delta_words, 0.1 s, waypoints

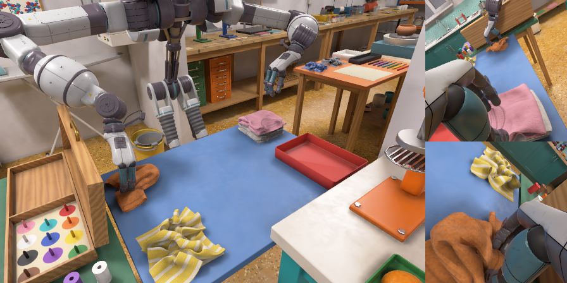R -315 554 685, -17 99 -3, 41 4 -91, 38, tips 21 29 153, 30 87 154, 6 87 154. L 253 409 1100, -12 99 -7, 72 13 68, 44, tips 21 -26 153, 30 -90 155, 6 -91 155. Base. Camera 585, -2 51 86, 100 5 0

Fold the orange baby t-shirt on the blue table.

R right 1 down 1 near 4 tipaway 0 close 38t503533491i500480495m500489497 L down 1 tipnear 1 cw 1 close 1t500500500i500500500m500500500 B500500500
